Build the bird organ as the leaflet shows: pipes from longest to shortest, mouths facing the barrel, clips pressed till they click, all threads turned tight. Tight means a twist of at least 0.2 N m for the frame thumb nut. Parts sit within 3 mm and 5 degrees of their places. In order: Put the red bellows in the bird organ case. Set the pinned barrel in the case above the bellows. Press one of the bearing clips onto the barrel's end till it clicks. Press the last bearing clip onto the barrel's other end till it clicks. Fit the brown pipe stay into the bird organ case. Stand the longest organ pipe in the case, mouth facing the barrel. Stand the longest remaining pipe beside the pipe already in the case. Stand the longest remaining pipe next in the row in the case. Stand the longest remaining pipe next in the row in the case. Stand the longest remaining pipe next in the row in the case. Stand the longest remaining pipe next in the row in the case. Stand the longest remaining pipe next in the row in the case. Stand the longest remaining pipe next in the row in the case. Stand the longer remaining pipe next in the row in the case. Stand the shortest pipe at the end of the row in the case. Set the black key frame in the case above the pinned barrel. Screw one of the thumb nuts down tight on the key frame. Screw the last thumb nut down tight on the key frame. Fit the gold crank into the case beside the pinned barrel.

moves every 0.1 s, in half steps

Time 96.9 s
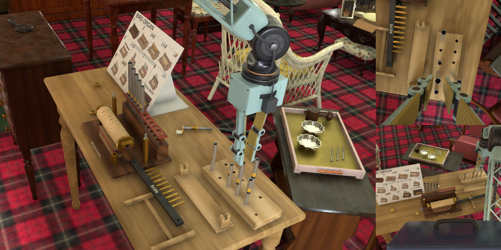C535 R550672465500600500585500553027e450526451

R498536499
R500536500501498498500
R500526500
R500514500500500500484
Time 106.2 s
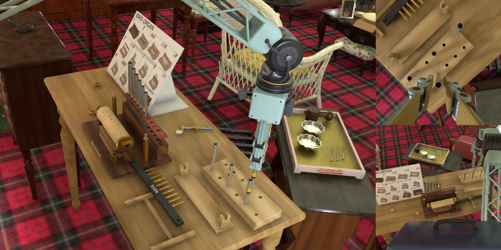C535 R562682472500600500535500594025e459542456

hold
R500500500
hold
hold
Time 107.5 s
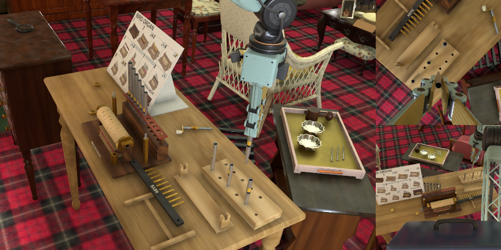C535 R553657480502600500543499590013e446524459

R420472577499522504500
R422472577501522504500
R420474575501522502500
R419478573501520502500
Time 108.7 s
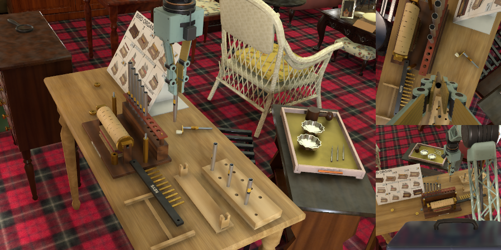C535 R498653520502600500579499561013e413495480

R407516542501520504500
R419514537501516504500
R440510527501512504500
R464506517501508502500
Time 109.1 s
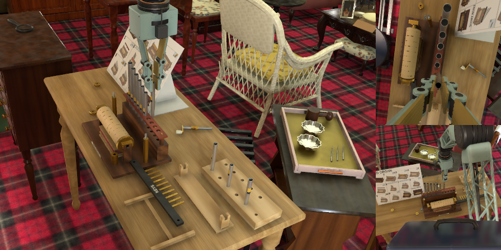C535 R481656528502600499586499551013e405491485

R484504506
hold
R502500501
hold
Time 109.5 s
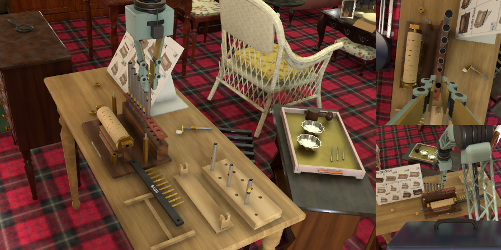C535 R479656529500600500587500550013e404491485

hold
hold
R500508500
R500518500
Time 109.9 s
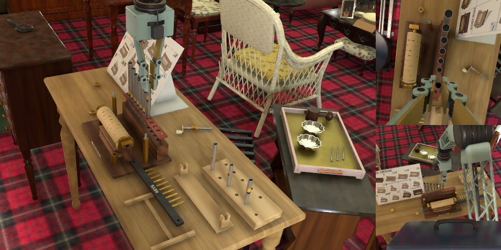C535 R479657529500600500587500550013e405491485

R500528500
R500532500
R500534500
R500534500
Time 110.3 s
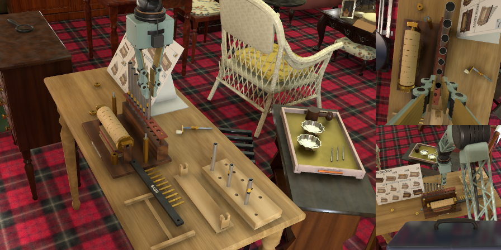C535 R479664529500600500587500550013e408494487

R498528499
R500522500
R498520499
R500522500
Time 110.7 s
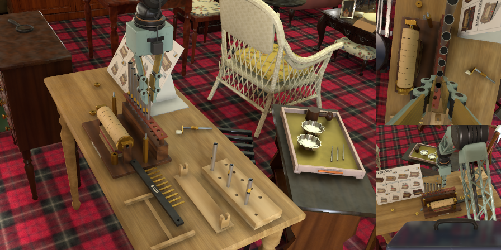C535 R479669529500600500587500550013e410496489

R500522500
R500518500
R500510500
hold
hold
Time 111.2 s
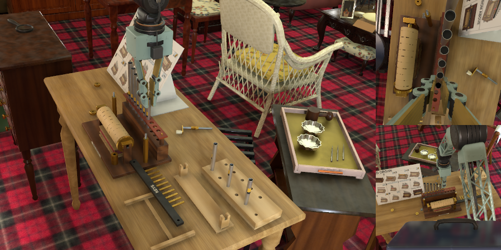C535 R479672529500600500587500550013e412498490

R500502500500498500512
hold
hold
hold
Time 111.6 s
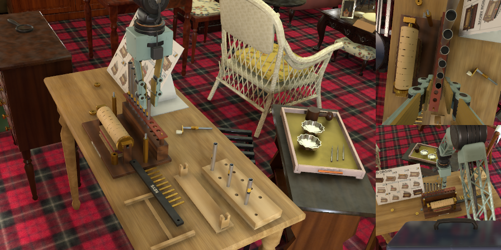C535 R479672529500600500586500551025e412498490

R500490500
R500474500
R502448499
R505422497
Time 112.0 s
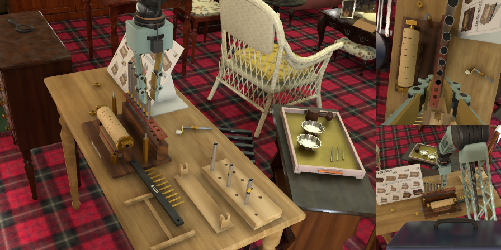C535 R479665529501600500586499551025e409496488

R513418491500504500500
R526438480499508502500
R544474471499516502500
R555504462499526502500
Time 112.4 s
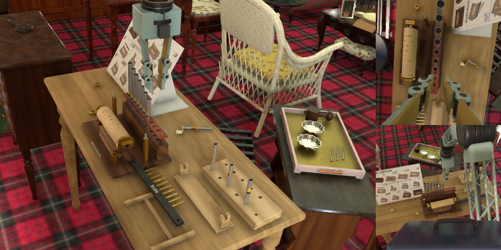C535 R485654524500600500590500543025e406491483

R563522454500534500500
R573534448498538499500
R580538444498538499500
R583540443499538498500
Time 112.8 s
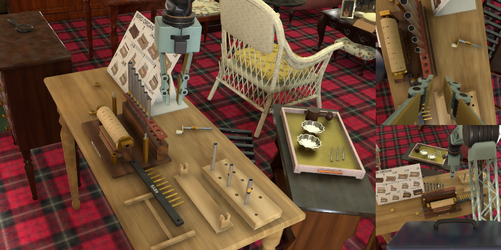C535 R501661514499600500598501518025e417498479

R583540441499536498500
R583538443499536498500
R583540443499536496500
R581540442499536496500
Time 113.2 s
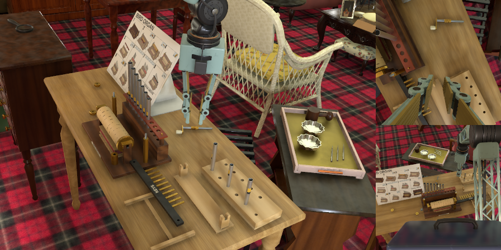C535 R518668502499600500600501492025e430509473

R579536443499536496500
R573534448499532496500
R555526462499526496500
R536516475499516496500
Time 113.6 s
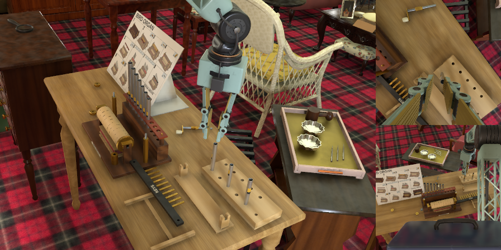C535 R531675492498600500596501471025e441518468

R520510487499508496500
R508504494
hold
hold
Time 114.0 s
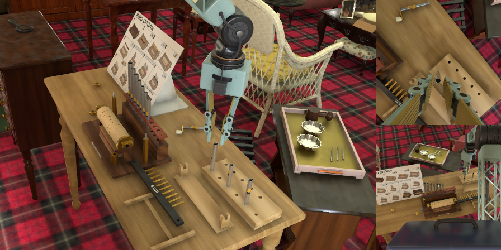C535 R533676491500600500595500469025e442520467

hold
R500508500
R500520500
R500532500
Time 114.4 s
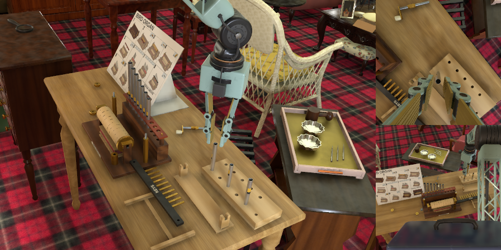C535 R533678491500600500595500469025e442520467

R500536500
R500530500
R500520500500500500484
R500510500
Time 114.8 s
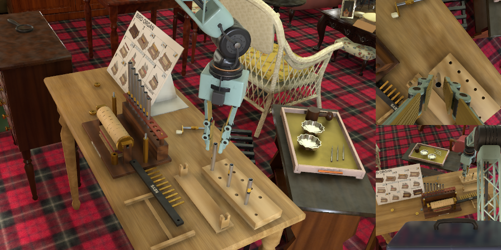C535 R533684491500600500595500469025e445524468

R500506500
R500504500
hold
hold
R500484500
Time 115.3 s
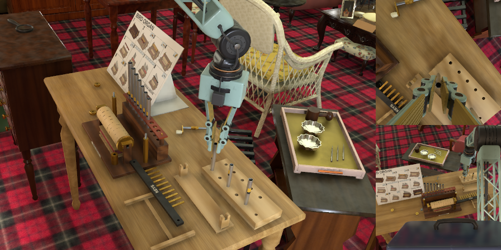C535 R533684491500600500595500469012e445524468

R499462502
R495426503
R492406506
R480412513499496502500
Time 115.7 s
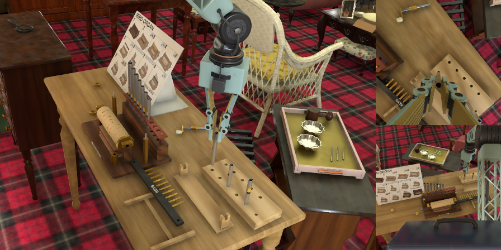C535 R532671491501600500595499469012e440517467

R467434522499490502500
R454462531499478502500
R444474536499468502500
R434484543499462502500
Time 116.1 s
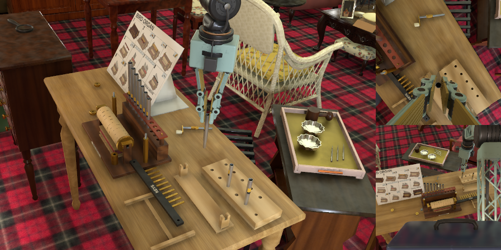C535 R523661497501600500599499483012e431508469

R422486548499462502500
R418486554499462502500
R418486554499462502500
R421488552501462504500
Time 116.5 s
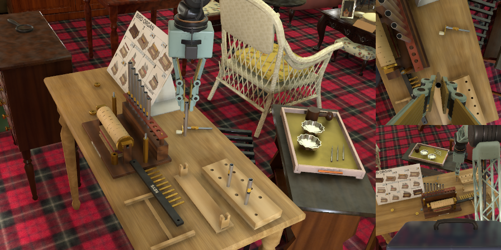C535 R507659508502600499599498511012e420499475

R419488550501462504500
R431490545501464504500
R439494539501466504500
R442500535501470504500
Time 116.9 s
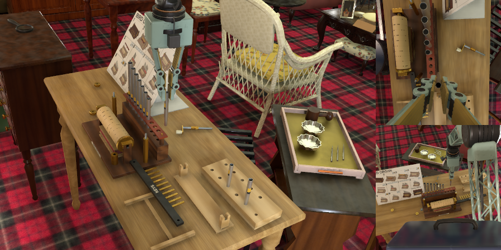C535 R492656517501600499593499536012e411494479

R444506536501476502500
R456508531501484502500
R470506518501488502500
R485506508
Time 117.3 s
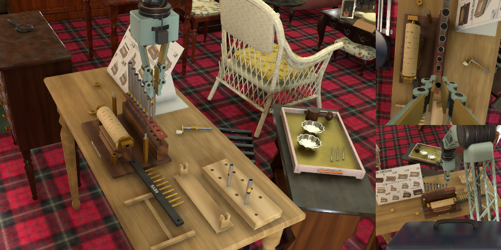C535 R482658523501600499587499549012e407492483

hold
hold
R502500501500500500500
hold
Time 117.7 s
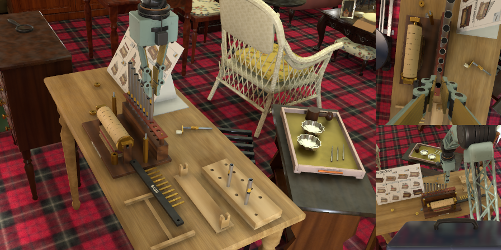C535 R482658523500600500587500550012e407492483

R500500500
R500508500
R500516500500502500500
R500528500
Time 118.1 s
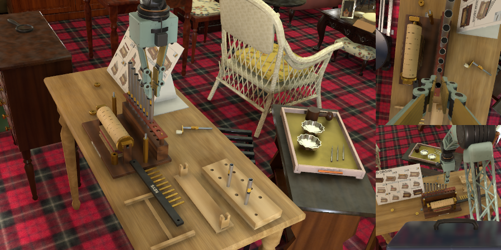C535 R482660523500600500587500549012e408492483

R500532500
R500534500
R500534500
R500528500
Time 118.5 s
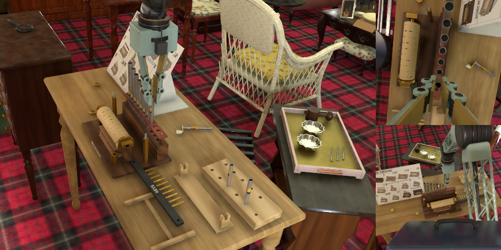C535 R482667523500600500587500549012e411496485

R500522500
R498520499
R500522500
R500522500
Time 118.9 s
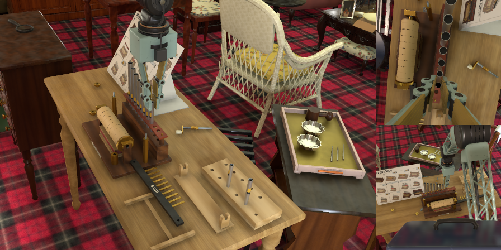C535 R482672523500600500587500549012e413498486

R500518500
hold
hold
hold
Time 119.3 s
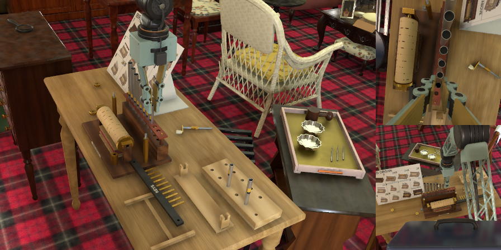C535 R482674523500600500587500549012e414499487

R500502500500500500512
hold
hold
hold
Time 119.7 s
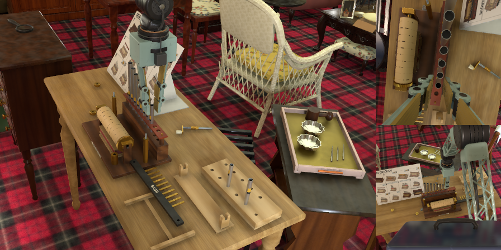C535 R482674523500600500587500549025e415499487

hold
hold
R500488500
R500470500
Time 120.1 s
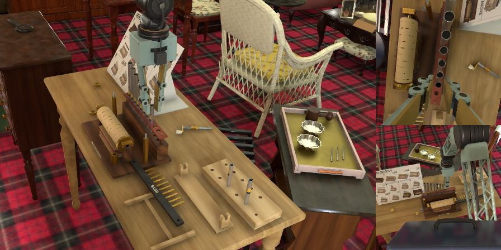C535 R482673523500600500587500549025e414499487

R502442499
R508416494
R517416484500496500500
R532440469499490502500
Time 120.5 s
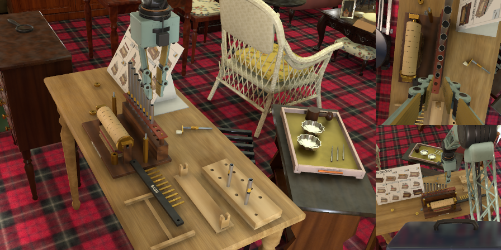C535 R484657521501600500586499551025e408492482

R552478455499484502500
R568506438499476502500
R577522428500472500500
R582530426498472499500
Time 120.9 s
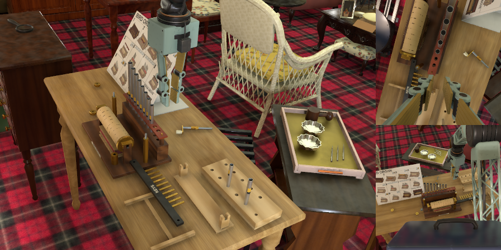C535 R498658509500600501576500565025e414495475

R584530424499472498500
R586530425499472498500
R584530424499472498500
R584530424499472498500
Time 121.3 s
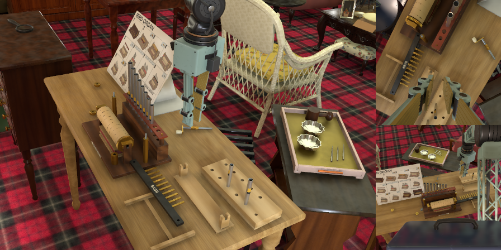C535 R516664493499600501562500579025e427504468

R582530424499472496500
R582530424499472496500
R584530424499472496500
R584530424499472496500
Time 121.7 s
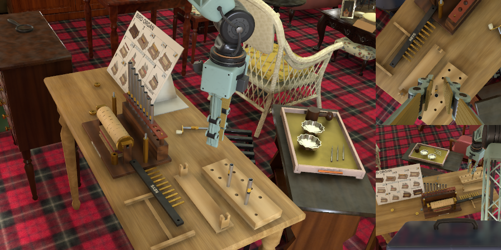C535 R533669478499600501544500590025e439514459

R584530424499474496500
R584530424499474496500
R581530427497474495500
R576528432497474495500
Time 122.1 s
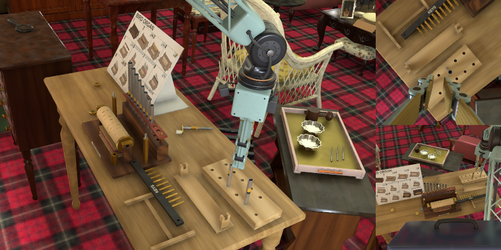C535 R549675462499600501526500596025e450526451

R561522447499480496500
R540516463499488496500
R523510479497494495500
hold
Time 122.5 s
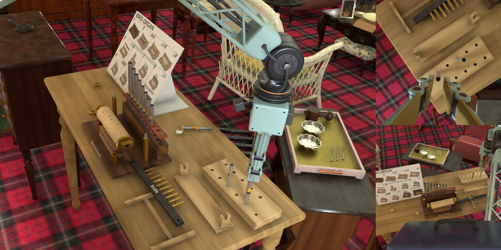C535 R557678455499600501518499598025e455534446

hold
hold
hold
R500510500500500500500
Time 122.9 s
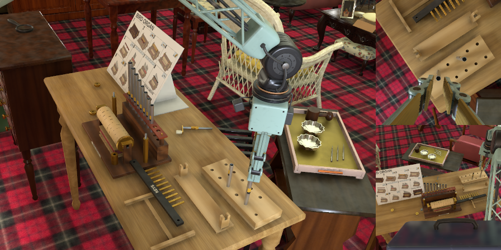C535 R557678456501600500518500598025e455534446

R498520499
R498532499
R500536500
R502530501
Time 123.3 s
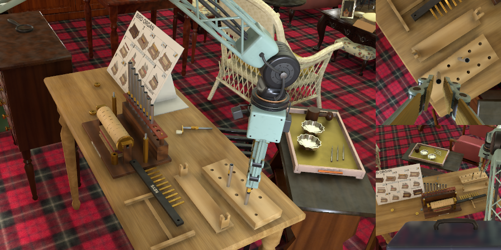C535 R557684455500600500518500598025e457537446

R500522500500500500485
R498512499
R500506500
hold
hold
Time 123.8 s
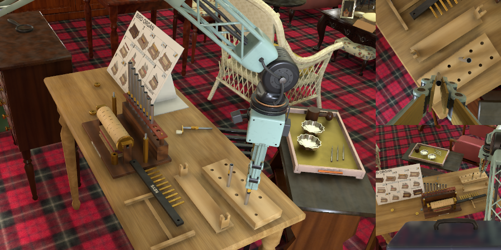C535 R557686455500600500518500598012e458539446

R500504500500500500497
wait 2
R500482500
R499458502
R497420503
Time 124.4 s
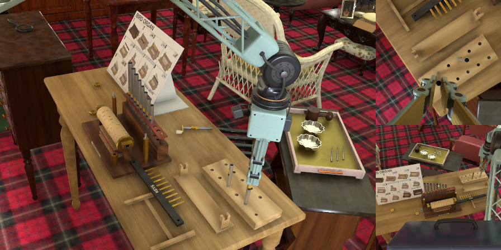C535 R557681456500600500518500598012e457536446

R491402508500502500500
R478406519500510500500
R465426529500520500500
R448446543499530502500
